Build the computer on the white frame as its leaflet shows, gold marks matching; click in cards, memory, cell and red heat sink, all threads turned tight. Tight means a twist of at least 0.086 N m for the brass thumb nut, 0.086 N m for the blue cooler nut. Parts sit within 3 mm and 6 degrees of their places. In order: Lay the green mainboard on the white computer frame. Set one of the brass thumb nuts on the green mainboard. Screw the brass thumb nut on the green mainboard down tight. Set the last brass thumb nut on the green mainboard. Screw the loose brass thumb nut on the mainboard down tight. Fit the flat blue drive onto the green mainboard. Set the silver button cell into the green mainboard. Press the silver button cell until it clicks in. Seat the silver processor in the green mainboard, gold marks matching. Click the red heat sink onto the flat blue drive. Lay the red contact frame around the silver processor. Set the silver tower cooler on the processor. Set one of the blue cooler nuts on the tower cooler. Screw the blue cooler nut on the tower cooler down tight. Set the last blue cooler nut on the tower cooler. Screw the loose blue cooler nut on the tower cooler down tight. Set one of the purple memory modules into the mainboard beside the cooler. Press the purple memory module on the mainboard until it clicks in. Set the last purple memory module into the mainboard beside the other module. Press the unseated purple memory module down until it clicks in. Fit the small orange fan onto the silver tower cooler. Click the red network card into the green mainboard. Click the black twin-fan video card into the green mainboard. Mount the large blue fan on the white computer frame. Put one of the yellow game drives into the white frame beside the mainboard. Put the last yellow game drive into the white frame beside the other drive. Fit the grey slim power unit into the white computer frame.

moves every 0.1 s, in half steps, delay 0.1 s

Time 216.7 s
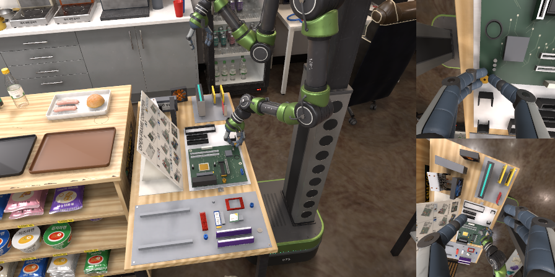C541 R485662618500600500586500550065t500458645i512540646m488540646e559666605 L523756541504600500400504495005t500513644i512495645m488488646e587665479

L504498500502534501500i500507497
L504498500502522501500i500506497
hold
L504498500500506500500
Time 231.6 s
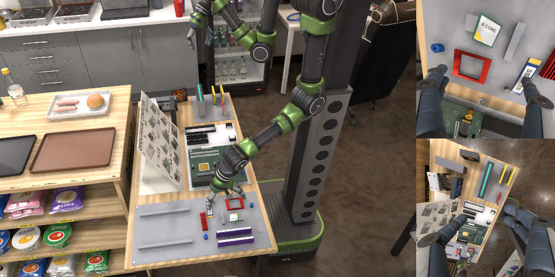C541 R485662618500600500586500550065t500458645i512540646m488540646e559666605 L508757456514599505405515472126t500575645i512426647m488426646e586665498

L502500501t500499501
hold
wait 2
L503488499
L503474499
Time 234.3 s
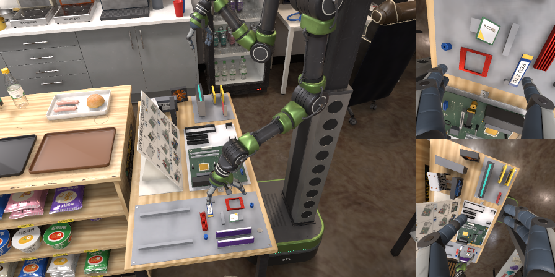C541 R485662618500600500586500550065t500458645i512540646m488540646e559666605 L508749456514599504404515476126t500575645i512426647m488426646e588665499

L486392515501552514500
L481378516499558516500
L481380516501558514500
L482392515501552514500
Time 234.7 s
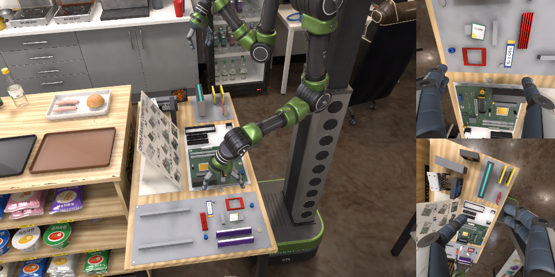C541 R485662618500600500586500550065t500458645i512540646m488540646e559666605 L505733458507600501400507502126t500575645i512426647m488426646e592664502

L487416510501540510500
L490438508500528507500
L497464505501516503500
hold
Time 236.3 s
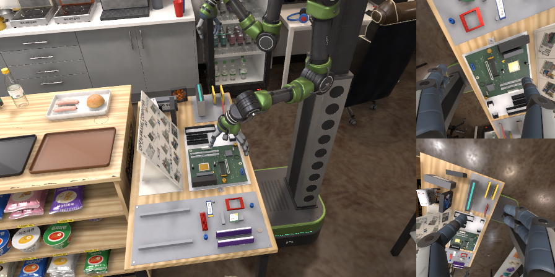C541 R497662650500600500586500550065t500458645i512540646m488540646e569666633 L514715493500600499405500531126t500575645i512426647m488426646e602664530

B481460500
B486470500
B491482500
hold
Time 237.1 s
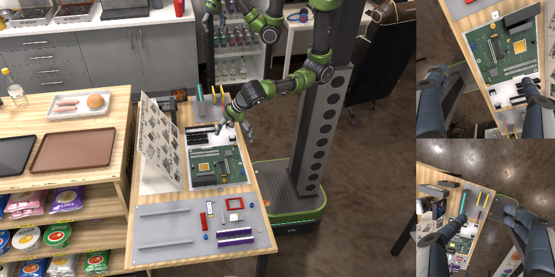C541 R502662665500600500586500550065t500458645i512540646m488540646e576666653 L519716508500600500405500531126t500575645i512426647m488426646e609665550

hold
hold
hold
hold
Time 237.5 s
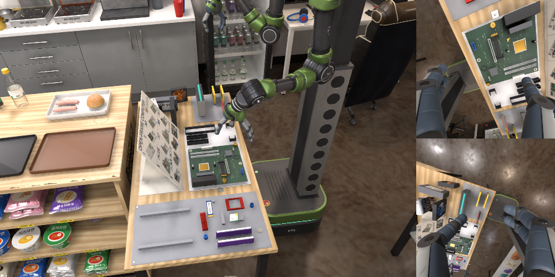C541 R503662667500600500586500550065t500458645i512540646m488540646e576666653 L520715510500600499405500531126t500575645i512426647m488426646e609664551

hold
R502500497 L501502498
R503510499e500512500 L503510499e500512500
R503526502e500528500 L503526502e500528500
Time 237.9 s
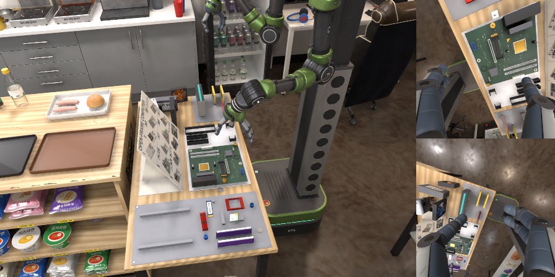C541 R502662666500600500586500550065t500458645i512540646m488540646e576666653 L519716509500600500405500531126t500575645i512426647m488426646e609664551

R503544502e503544499 L503544502e500544500
R503560502e507552497 L502558501e500552500
R503566499e509554496 L503564499e500554500
R503560499e507554497 L503560499e500554500
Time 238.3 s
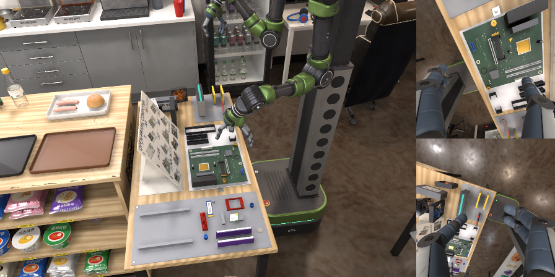C541 R503670666500600500586500550065t500458645i512540646m488540646e577672653 L519723510500600499405500531126t500575645i512426647m488426646e609670551

R503552499e500554500 L503554499e500554500
R503552499e499554502 L503552499e500554500
R502552501e499554502 L502552501e500554500
R502552501e500554500 L502554501e500554500
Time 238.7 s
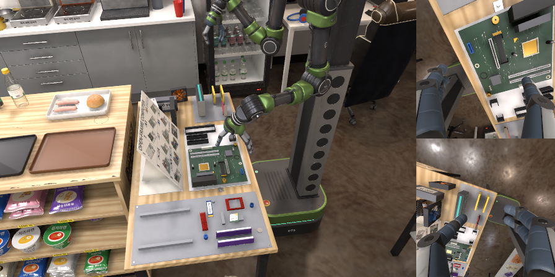C541 R503680666500600500586500550065t500458645i512540646m488540646e578681653 L520733509500600500405500531126t500575645i512426647m488426646e609679551

R502550501e497554501 L502552501e500554500
R503546499e493554503 L503546499e500554500
R503534499e488548504 L503532499e500548500
L503518499
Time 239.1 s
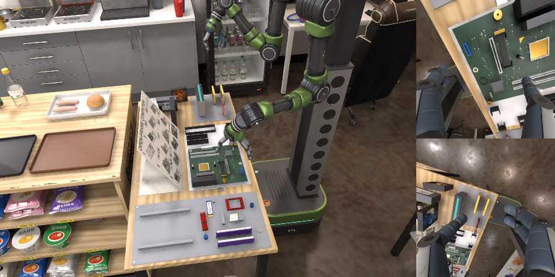C541 R503689666500600500586500550065t500458645i512540646m488540646e578690653 L520742509500600499405500531126t500575645i512426647m488426646e609688551

hold
hold
hold
L495500485500498500500t500494500i500506500m500507500
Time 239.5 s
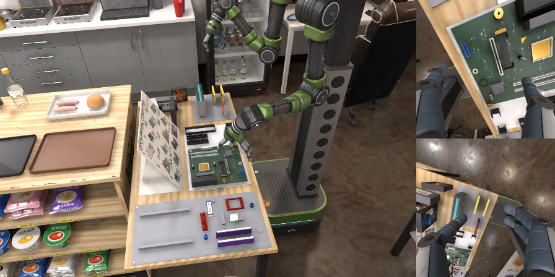C541 R503690666500600500586500550065t500458645i512540646m488540646e576694653 L520743509500600499405500531126t500575645i512426647m488426646e609692551

L486502470500494500500t500487500i500512500m500513500
L474504447500490500500t500488500i500512500m500512500
L465506427500486500500t500489500i500511500m500512500
L455506405500482500500t500489500i500511500m500512500
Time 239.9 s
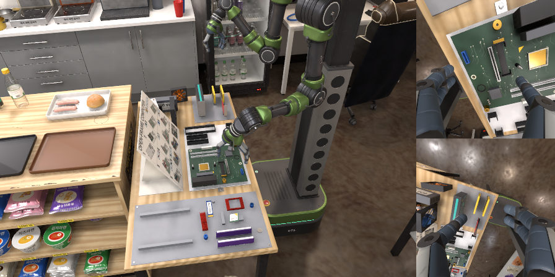C541 R503690666500600500586500550065t500458645i512540646m488540646e576694653 L517744504500600500404500527107t500563646i512438647m488439647e606693549

L449508389500480500500t500488500i500511500m500512500
L444508381500478500500t500489500i500511500m500512500
L443508378500476500500t500489497i500511498m500512495
L442506377499476502500t500489492i500511493m500512490
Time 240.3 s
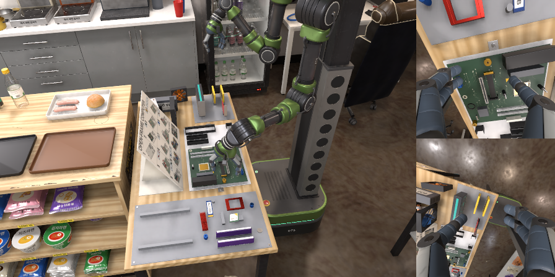C541 R503690666500600500586500550065t500458645i512540646m488540646e576694653 L508745486500600500401500516080t500549646i512451647m488453646e593694540

L443508378499476502500t500487487i500512488m500513485
L442514380497478501500t500488487i500512486m500511489
L446522385498478499500t500489491i500511490m500510493
L453534401498480499500t500491496i500510495m500503498
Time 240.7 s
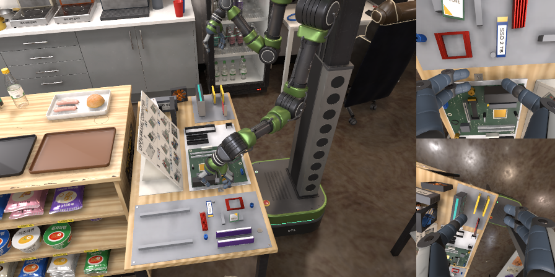C541 R503690666500600500586500550065t500458645i512540646m488540646e576694653 L498747465500600500400500502048t500533632i512468633m488470632e579691527

L462544420499482502500t500498498i500503498m500504499
L476548448499486502500t500499499m500501499
L487546471499488502500t500495498i500503499m500504499
L496534488t500497500i500502500m500502500
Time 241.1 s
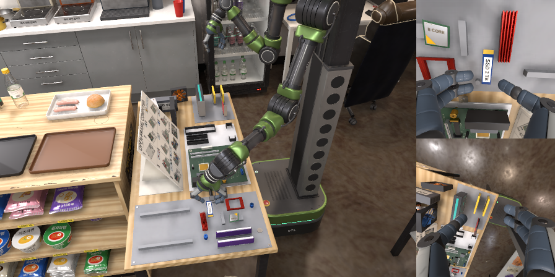C541 R502690666500600500586500550065t500458645i512540646m488540646e577694653 L492755452500600501400500492038t500528629i512473630m488474630e569687515

L499522494t500495498i500504499m500504499
Lt500501501i500500501m500500501
L502504501t500501501i500500501
hold
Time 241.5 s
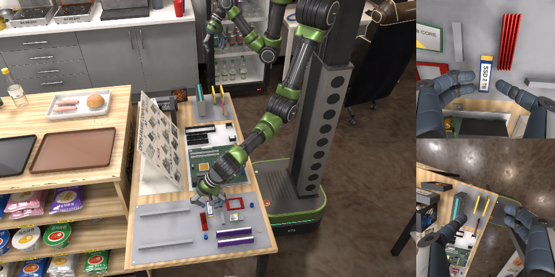C541 R503690666500600500586500550065t500458645i512540646m488540646e577694653 L491759451500600500401500490032t500525629i512476630m488476630e568686513

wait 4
L501498503
hold
hold
L501498503
hold
hold
hold
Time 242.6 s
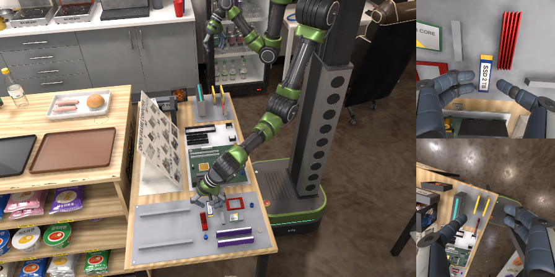C541 R503690666500600500586500550065t500458645i512540646m488540646e577694653 L491759451500600500401500490033t500526629i512475631m488476631e568686514

L503500502
L503506502498498499500
L503510502
L503512502
L503512502
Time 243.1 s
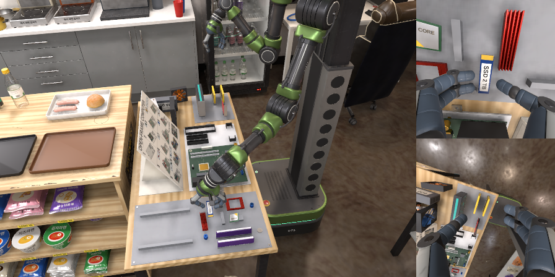C541 R503690666500600500586500550065t500458645i512540646m488540646e577694653 L491760451500600500401500489033t500526629i512475631m488476631e568686514

L502512501
L502512501
L502510501
L502508501
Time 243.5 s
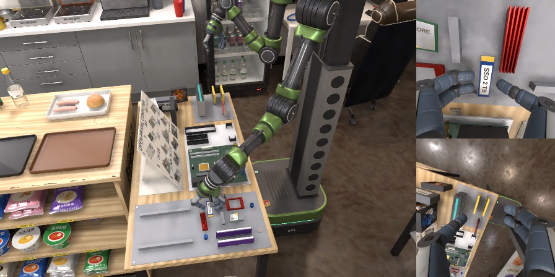C541 R503690666500600500586500550065t500458645i512540646m488540646e577694653 L491763451501600500401501489033t500526629i512475631m488476631e567686514

L502506501
L502504501
L502504501
L502498501
hold
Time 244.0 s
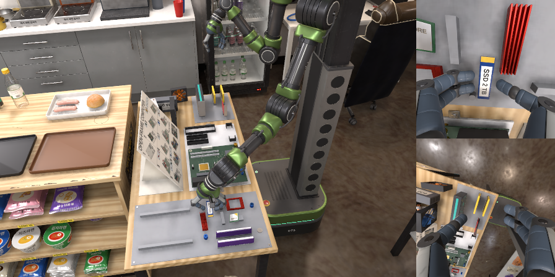C541 R503690666500600500586500550065t500458645i512540646m488540646e577694653 L491763451500600499401500489033t500525629i512475631m488476631e567685513

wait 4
Lt500498501i500503500m500503500
Lt500495500i500505500m500505500
Li500505500m500505500
Lt500495500i500505500m500505500
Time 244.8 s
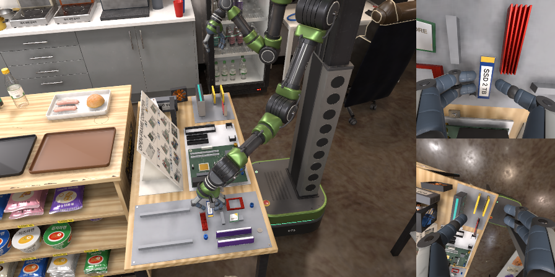C541 R503690666500600500586500550065t500458645i512540646m488540646e577694653 L491763451500600499401500489027t500522630i512478631m488479631e567685513

Lt500495500i500505500m500505500
Lt500495500i500505500m500505500
Lt500495500i500505500m500505500
Lt500495500i500505500m500505500
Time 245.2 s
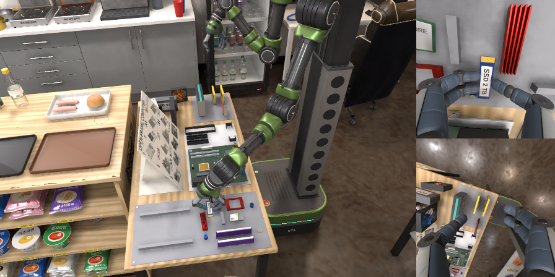C541 R503690666500600500586500550065t500458645i512540646m488540646e577694653 L491763451500600500401500489016t500517629i512484631m488484631e567685513

Lt500500501i500505500m500501500
Lt500499499i500501499m500501499
Lt500497498i500503498m500503498
Lt500496497m500503498
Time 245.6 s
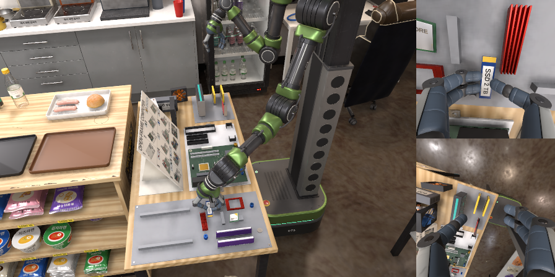C541 R503690666500600500586500550065t500458645i512540646m488540646e577694653 L492763451500600499401500489012t500515629i512486631m488486631e567685513

Lm500504498
Lt500496498
hold
Li500503498
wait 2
L502496501
L502492501
L502488501
L502482501
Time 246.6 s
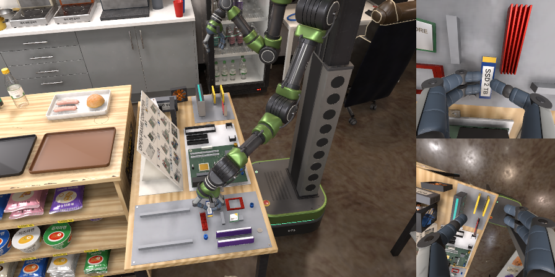C541 R503690666500600500586500550065t500458645i512540646m488540646e577694653 L491763451501600500401500489012t500515629i512486631m488486631e567685513

L502472504501500498500
L503462507
L506446520501500494500
L512434538501500491500
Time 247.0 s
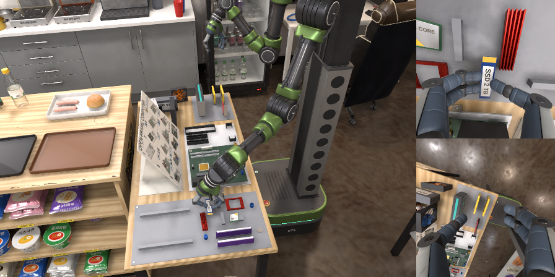C541 R503690666500600500586500550065t500458645i512540646m488540646e577694653 L492759451501600500401501489012t500515629i512486631m488486631e568686514

L520434566500500488500
L528442592501500487500
L534460610502500485500
L536474618502500485500
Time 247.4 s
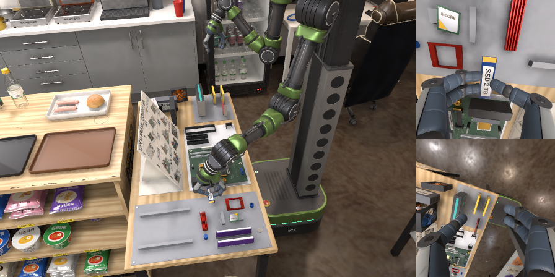C541 R503690666500600500586500550065t500458645i512540646m488540646e577694653 L494749461507600500401507489012t500515629i512486631m488486631e572689521

L538488622502500485500
L538496622502500485500
L538504622502500485500
L537510619503500483500
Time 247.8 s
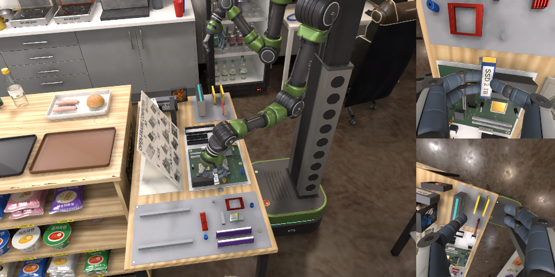C541 R503690666500600500586500550065t500458645i512540646m488540646e577694653 L500746481515599501402515489012t500515629i512486631m488486631e580692531

L532522604502500485500
L528534585501500487500
L518542558501500491500
L511542535501500494500
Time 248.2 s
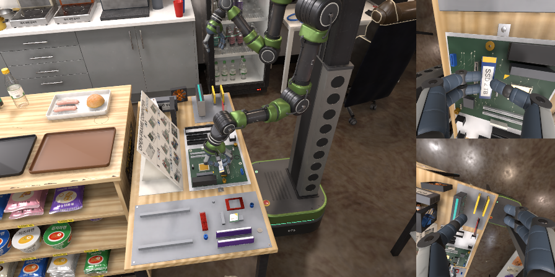C541 R503690666500600500586500550065t500458645i512540646m488540646e577694653 L505749499524597502403524489012t500515629i512486631m488486631e587693538

L506532518
L503522507502500497500
hold
L502504501
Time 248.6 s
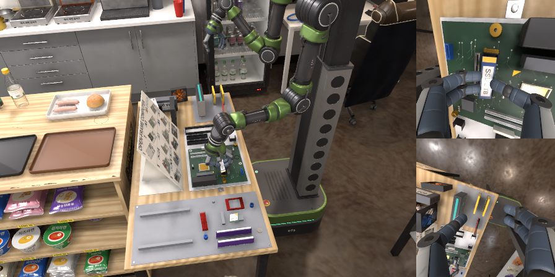C541 R503690666500600500586500550065t500458645i512540646m488540646e576694653 L507755504527596502404527490012t500515629i512486631m488486631e588694538

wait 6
L501500498
hold
hold
L503498499
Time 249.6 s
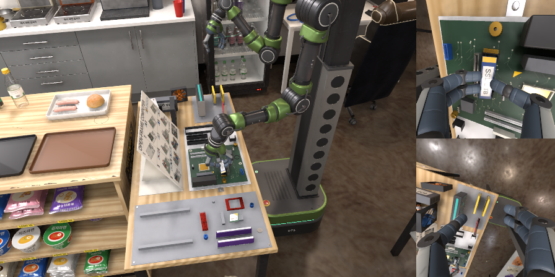C541 R503690666500600500586500550065t500458645i512540646m488540646e577694653 L507756503528596503404528490012t500515629i512486631m488486631e588694538

hold
Lt500495497m500503499
L502500501499498502500
L503502499498498503500
L503504499500498504500
L503508499
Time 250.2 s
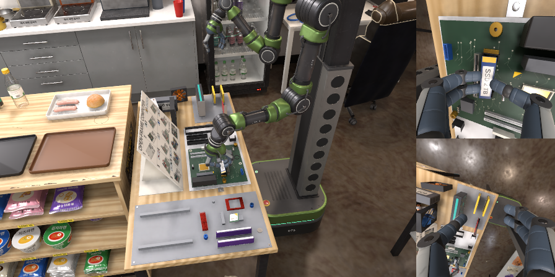C541 R503690666500600500586500550065t500458645i512540646m488540646e577694653 L507756503527596503404527489012t500515629i512486631m488486631e588694538

L503508499
L502508501
L502506501
L500504500
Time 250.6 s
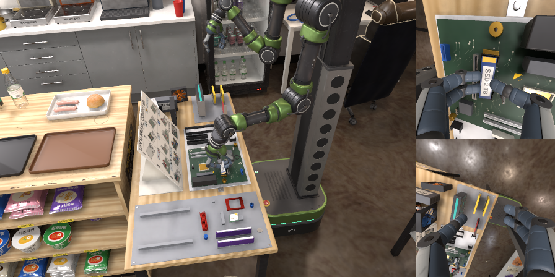C541 R503690666500600500586500550065t500458645i512540646m488540646e577694653 L507758503526597503404526489012t500515629i512486631m488486631e589694539

L500504500
hold
L503504499
hold
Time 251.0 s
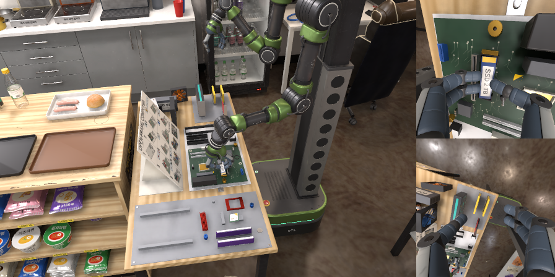C541 R503690666500600500586500550065t500458645i512540646m488540646e577694653 L507758503526597503404526489012t500515629i512486631m488486631e588694539

L503504499
hold
hold
L503498499
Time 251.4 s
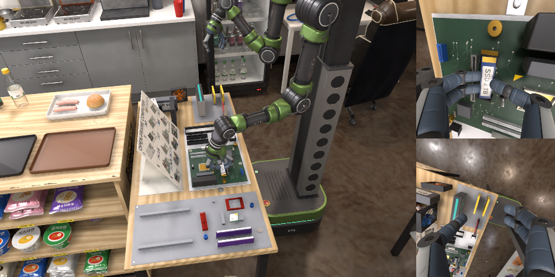C541 R503690666500600500586500550065t500458645i512540646m488540646e577694653 L507759503525597503404526489012t500515629i512486631m488486631e588694538

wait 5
Lt500498499i500502499m500502499
Lt500501500i500501500m500501500
Lt500502500i500498500m500498500
Lt500503500i500497500m500497500
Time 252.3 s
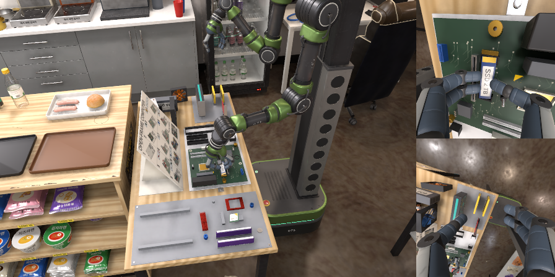C541 R503690666500600500586500550065t500458645i512540646m488540646e577694653 L507759503526597503404526489013t500515629i512486631m488486631e588694539

L502500501t500503500i500495500m500495500
hold
Lm500497500
Lt500501500m500498500
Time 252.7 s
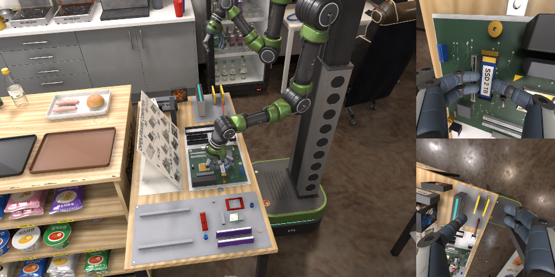C541 R503690666500600500586500550065t500458645i512540646m488540646e577694653 L507759503526597503404526489019t500518629i512482631m488482631e588694539

L502496501
L502488501
L502480501
L503474499
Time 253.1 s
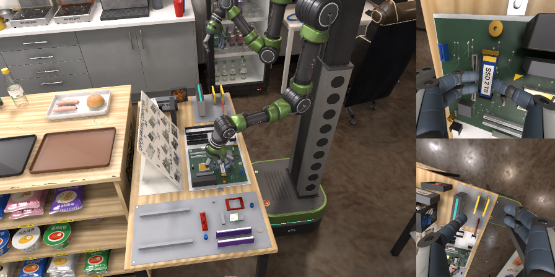C541 R503690666500600500586500550065t500458645i512540646m488540646e577694653 L507758503526597503404526489022t500519629i512481631m488481631e589694539

L503474499
L501478498t500501500
L500484500
hold
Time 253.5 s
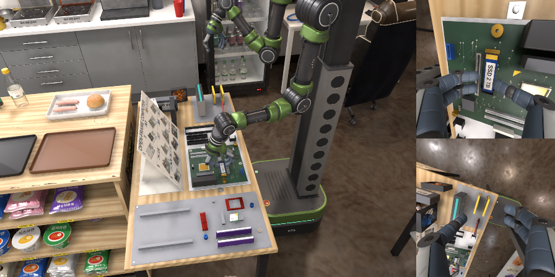C541 R503690666500600500586500550065t500458645i512540646m488540646e577694653 L507754503525597503404526489022t500520629i512481631m488481631e589694539

hold
hold
L506490490499504502500t500504500i500495500m500496500
L512482477501508503500
L521480454501514506500
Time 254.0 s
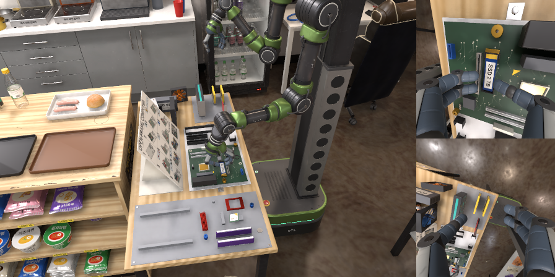C541 R503690666500600500586500550065t500458645i512540646m488540646e577694653 L507753503525597503404526489024t500521629i512480631m488480631e589694539

L528484431501520506500
L539490406502526508500
L545494392502530508500
L549498382503532511500
